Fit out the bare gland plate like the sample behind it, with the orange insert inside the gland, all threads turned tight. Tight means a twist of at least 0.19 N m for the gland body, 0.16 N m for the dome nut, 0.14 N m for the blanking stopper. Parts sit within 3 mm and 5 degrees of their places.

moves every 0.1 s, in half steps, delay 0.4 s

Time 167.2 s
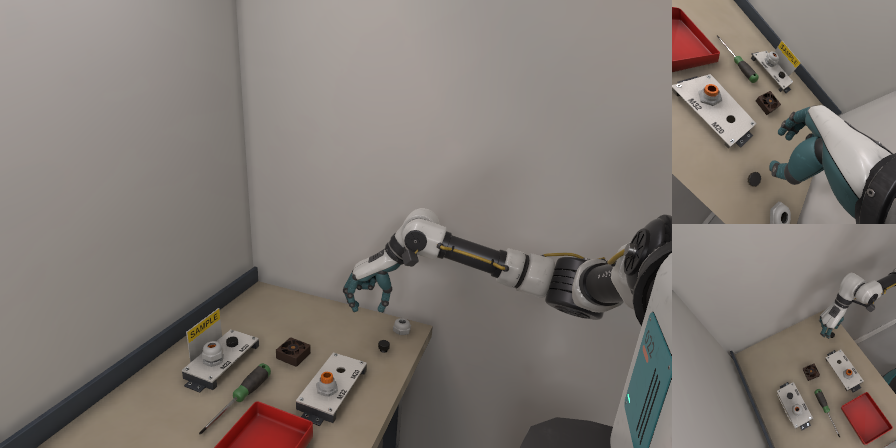C521 R525639483500600500402500520043t515518624i524575625m506576625r491540566l479539560e614601435

hold
hold
hold
hold
R497504494
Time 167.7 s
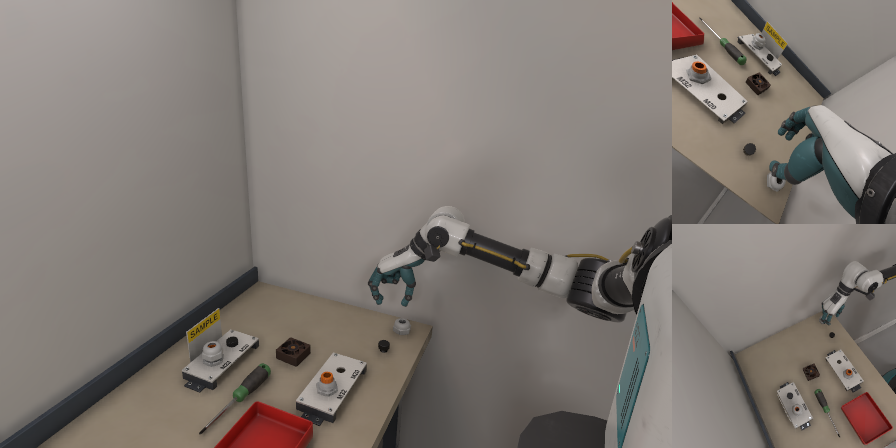C521 R534639487500600500404500526043t515518624i524575625m506576625r491540566l479539560e620601434

R492514487
R488530478
R486544476
R488554478
R491556483
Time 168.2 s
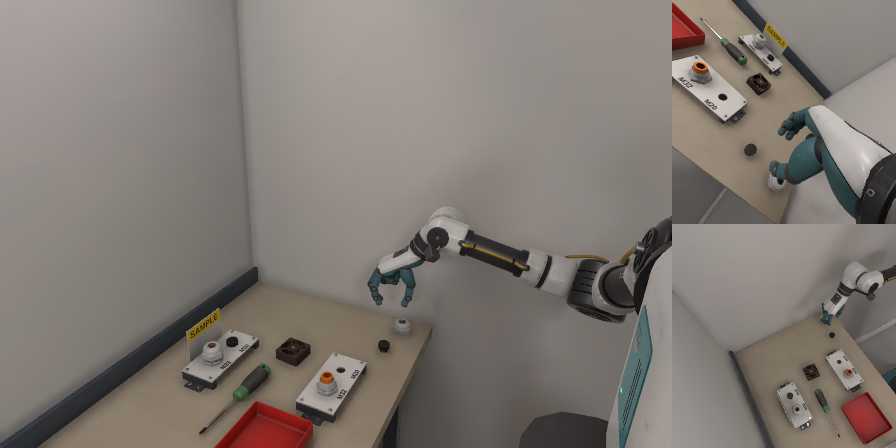C521 R533640486500600500404500526043t515518624i524575625m506576625r491540566l479539560e620602433

R494544489
R497528494
R499512496
hold
hold
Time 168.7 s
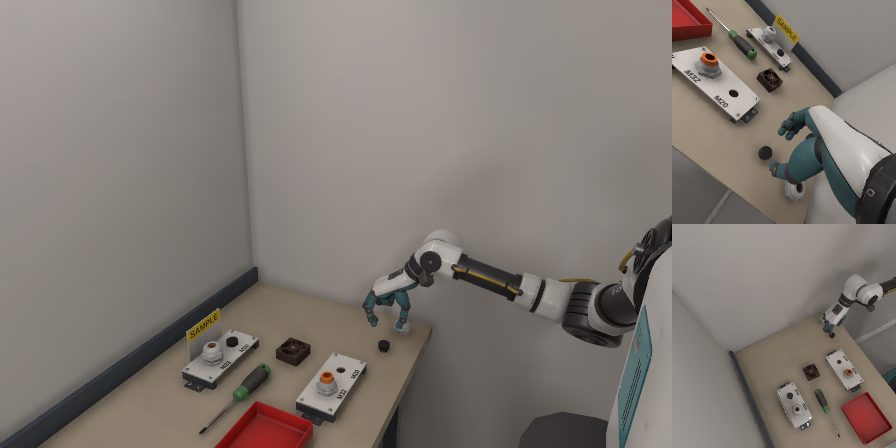C521 R531653482500600500404500526043t515518624i524575625m506576625r491540566l479539560e616611427

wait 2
R500502500
R498512500
R498526500
R498536500
R500538500
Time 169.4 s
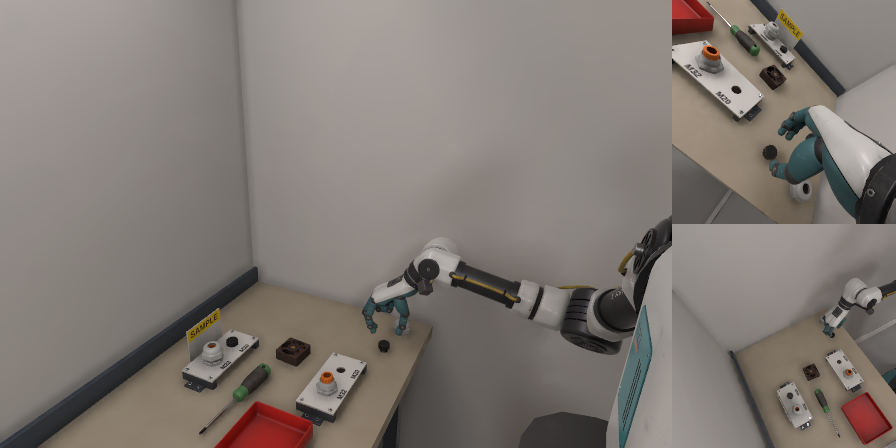C521 R531655482500600500404500526043t515518624i524575625m506576625r491540566l479539560e616612426

R500534498t500506500i500494500m500495500
R500522498t500512500i500488500m500488500
R500512498i500488500m500488500
Rt500501500i500499500m500499500
Rt500504499i499498499m500499499l500500499
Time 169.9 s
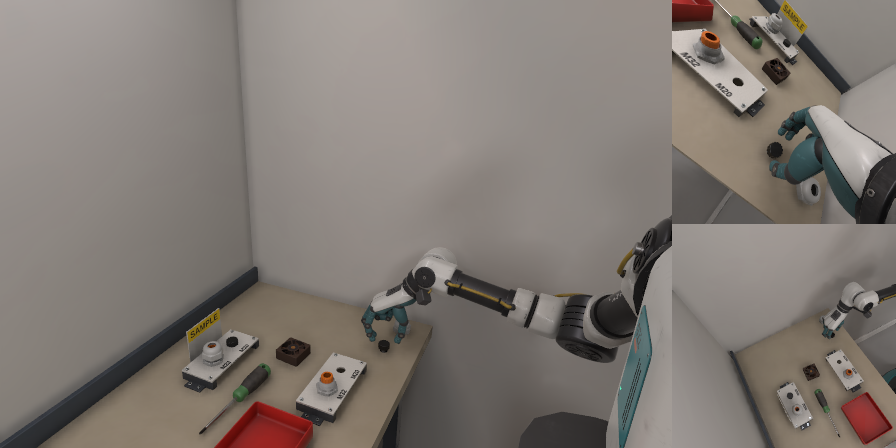C521 R530663483500600500404500526042t515518624i524575625m506576625r491540566l479539560e612616423

Rt501508498i499497499m500497499r500500497l500500497
Rt501511497i499494498m500494498
Rr500500497l500500497
Ri500494499r500500497l500500498
Rl501500498
